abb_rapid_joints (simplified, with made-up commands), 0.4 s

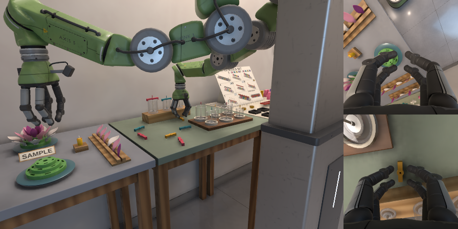R joints -4 35 16 35 147 105 74, 632 -160 834, -1 0 -100, 22 98 0, 27, tips 18 -22 147, 18 21 147, -18 22 147, -18 -22 147. L joints 53 -24 90 48 117 151 27, 319 514 1006, 0 0 -100, -80 60 0, 16, tips 18 16 146, 18 -16 146, -18 -16 146, -18 16 146. Torso joints 771. Base. Camera -314 540 1149, 80 -54 -26, -56 -82 -4
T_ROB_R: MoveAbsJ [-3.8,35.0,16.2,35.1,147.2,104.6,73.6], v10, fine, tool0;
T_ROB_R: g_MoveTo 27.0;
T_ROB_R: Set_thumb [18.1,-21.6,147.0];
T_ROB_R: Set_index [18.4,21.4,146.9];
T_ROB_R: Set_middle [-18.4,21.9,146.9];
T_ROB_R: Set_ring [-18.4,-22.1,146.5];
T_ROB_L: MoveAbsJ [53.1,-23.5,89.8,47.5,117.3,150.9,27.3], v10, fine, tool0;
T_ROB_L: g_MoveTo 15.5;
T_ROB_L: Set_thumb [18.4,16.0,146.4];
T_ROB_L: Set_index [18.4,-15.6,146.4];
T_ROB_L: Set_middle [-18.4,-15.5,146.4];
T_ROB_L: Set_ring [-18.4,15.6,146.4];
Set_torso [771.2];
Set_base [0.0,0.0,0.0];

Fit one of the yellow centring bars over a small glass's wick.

T_ROB_R: MoveAbsJ [-3.7,37.0,12.9,33.5,149.1,100.4,75.5], v50, fine, tool0;
T_ROB_R: g_MoveTo 8.2;
T_ROB_R: Set_thumb [18.1,-11.5,147.0];
T_ROB_R: Set_index [18.4,11.6,147.0];
T_ROB_R: Set_middle [-18.4,12.1,146.9];
T_ROB_R: Set_ring [-18.4,-13.9,146.6];
T_ROB_L: MoveAbsJ [53.1,-23.6,89.9,47.6,117.3,150.9,27.3], v10, fine, tool0;
T_ROB_L: g_MoveTo 15.8;
T_ROB_L: Set_index [18.4,-16.4,146.1];
T_ROB_L: Set_middle [-18.4,-16.4,146.1];
T_ROB_L: Set_ring [-18.4,16.4,146.1];
Set_base [0.1,0.1,0.0];
